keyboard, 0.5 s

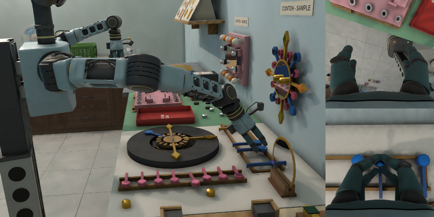R 310 452 1018, 57 82 4, 6 0 -100, 0, tips 19 -5 132, 19 8 132, -19 11 132, -19 -10 132. L -244 261 1649, 0 100 0, 34 0 -94, 112, tips 19 66 131, 19 -66 131, -19 -66 131, -19 66 131. Base. Camera 488, -1 29 96, 100 4 0

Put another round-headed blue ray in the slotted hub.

R> a54 r43 w3 e12 index 0 -1 -1 ring 0 2 0
